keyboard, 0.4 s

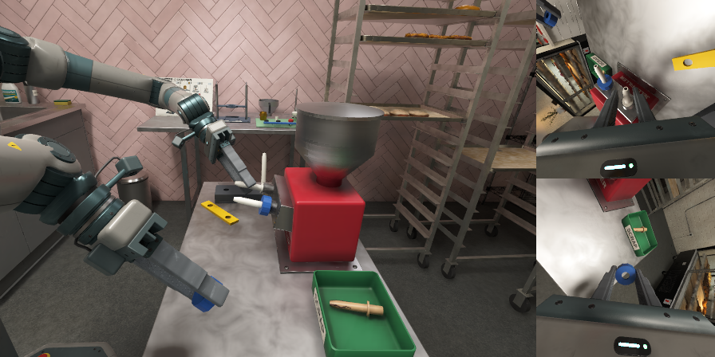R -73 314 302, 71 71 4, 61 -58 -54, 42. L -40 305 647, 60 61 -51, -23 74 63, 34. Base. Camera 440, 1 40 92, 100 -4 0

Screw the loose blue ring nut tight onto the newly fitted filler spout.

R> a9 r7 w84 k10 q6 l8 x10 L> a29 r17 w31 k6 q8 j6 z22
